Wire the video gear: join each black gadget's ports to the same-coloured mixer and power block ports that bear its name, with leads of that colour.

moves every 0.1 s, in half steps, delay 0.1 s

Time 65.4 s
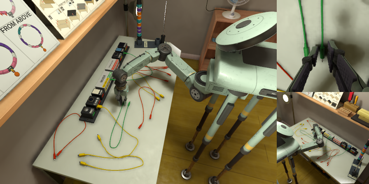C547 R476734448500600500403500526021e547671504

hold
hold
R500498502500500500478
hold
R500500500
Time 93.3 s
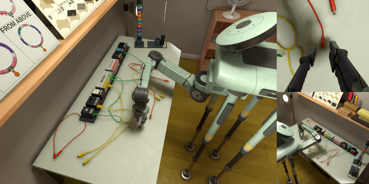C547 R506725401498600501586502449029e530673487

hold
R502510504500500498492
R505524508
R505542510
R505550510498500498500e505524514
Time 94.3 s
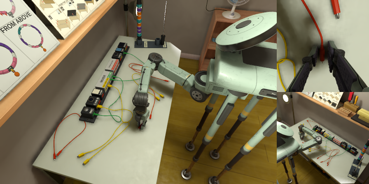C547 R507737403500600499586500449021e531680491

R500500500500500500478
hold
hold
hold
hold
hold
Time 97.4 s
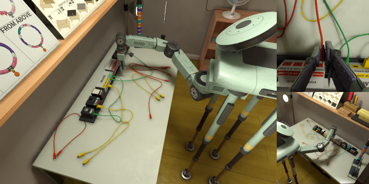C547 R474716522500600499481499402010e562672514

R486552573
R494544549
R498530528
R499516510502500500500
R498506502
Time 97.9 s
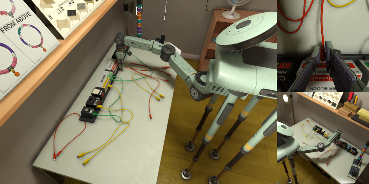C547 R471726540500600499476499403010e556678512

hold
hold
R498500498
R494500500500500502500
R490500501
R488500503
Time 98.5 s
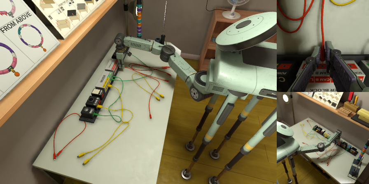C547 R470727540500600500476500403010e555679512

R488500503
R490500503
R490500501
R490500501
R488500503
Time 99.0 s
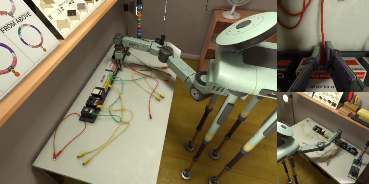C547 R468727541500600500476500403010e552679510

R484500503
R482500503
R482502503
R482502501
R478502504
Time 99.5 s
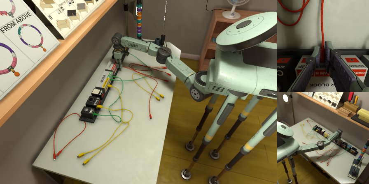C547 R466727541501600499476500403010e548679507

R476502504
R498504500502500502500
R498504500502500504500
hold
hold
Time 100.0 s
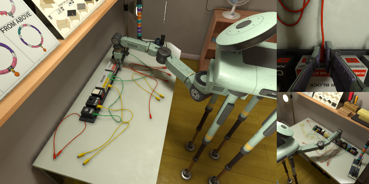C547 R466727541501600500477500403010e548679508

hold
hold
R500500498500500504500
R502500496
R504500496
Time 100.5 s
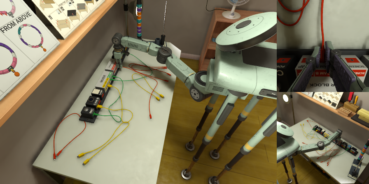C547 R466727541499600500476500403010e550680509

hold
hold
R500498500500500500500
hold
hold
hold
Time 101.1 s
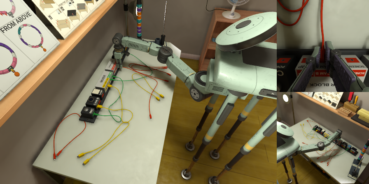C547 R466727541499600501476500403010e551680509

R500500500
hold
hold
hold
R500500500500500500510
R500500500500500500506
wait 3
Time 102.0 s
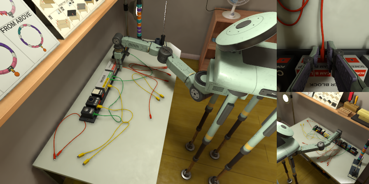C547 R466727541499600501476500403016e550680509

R504488500
R510470497
R523448480500498500500
R535432455500496498513
R546438424500484500500e564466529
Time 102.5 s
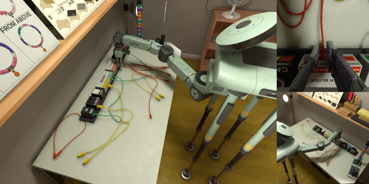C547 R468722540499600501476500403016e553677510

R556460393500466500500e577478534
R559486379500450498500e573492531
R558500373498440498500e556500524
R558506371498434498500e546506519
R558506371498434498500e535508513
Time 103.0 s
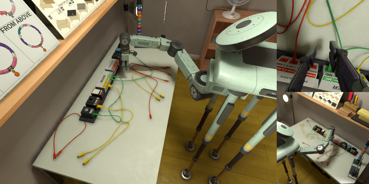C547 R482713514498600502509502400029e571672518

R556504373500434498500e525496506
R558506369500432498500e520480500
R558506371498434498500e510480497
R560506369498432498500e496494496
R558506371498434498500e479502494
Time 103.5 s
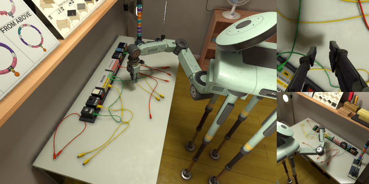C547 R497714481498600502563503422029e577670519

R558508367498432498500e467506492
R556506371500434498500e455506487
R558506371500432498500e442504480
R556508373500434498500e434500473
R555510377498438498500e425500464
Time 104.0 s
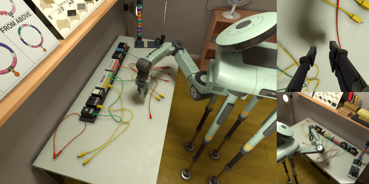C547 R512716447498600502596503471029e568670516

R551520386498448498500e425500460
R541530407498464498500
R529538436498480498500
R514538469
R503526492498498500500
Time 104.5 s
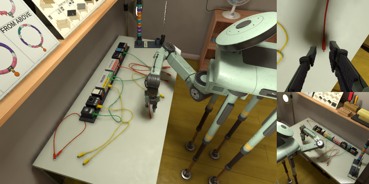C547 R524723421498600501599502511029e550671507

R500512498
hold
hold
R500502502500500500492
R498512506
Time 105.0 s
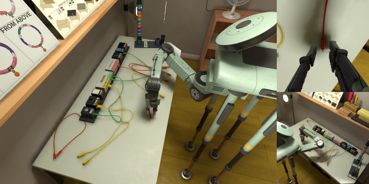C547 R524725421498600500599502511029e550672507

R499524510500502498500
R499538512
R501546510e507520510
R500544506500500498500e505516510
R500530504
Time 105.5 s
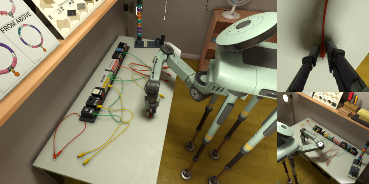C547 R524734423499600500599501510021e551676509

R500514500
R500504500
hold
R500500500500500500478
R500500500
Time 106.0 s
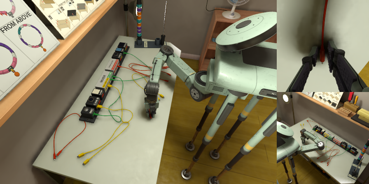C547 R523737423500600500599500510021e551677509

hold
hold
hold
hold
hold
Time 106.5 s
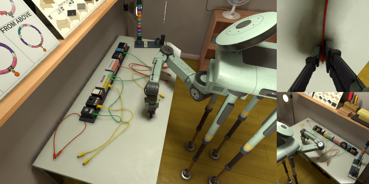C547 R523737423500600500599500510010e551677509

hold
R500482500
R498462500500502500500
R490430501500514500500
R478410502500530500500e507446489
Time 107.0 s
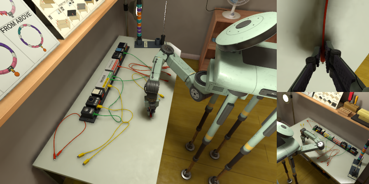C547 R523731423500600500600500509010e552676509

R446414504500554500500e503436482
R412432509500576500500e492440471
R384460511500590498500e479452463
R375484512500592500500e463484465
R370496510500592502500e449508462
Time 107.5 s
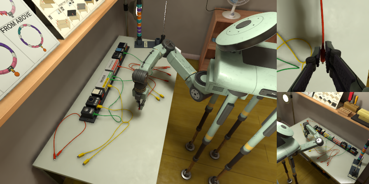C547 R503714425501600500587499451010e550662503

R372502510500590502500e449506458
R369504512500594502500e452494450
R371502514502592502500e454488443
R373504514502590502500e449496438
R373508516502588504500e449504436
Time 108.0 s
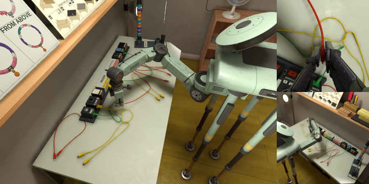C547 R470714428501600500524499403010e537662491

R386522529500572504500e456516447
R407536543500550504500e467526466
R442550553500526502500e483530493
R472556552502510502500
R493546539
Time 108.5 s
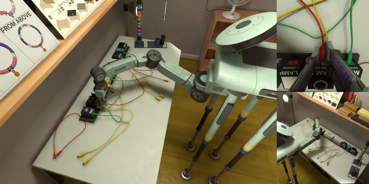C547 R447722438501600499477500403010e527666479

R498532526
R499516512500500500500
R500506504
hold
hold
hold
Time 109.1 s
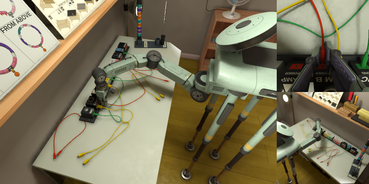C547 R447727442500600500476500403010e528670483

hold
R496502500
R492502503500500502500
R490502503
R490500503
R490500501
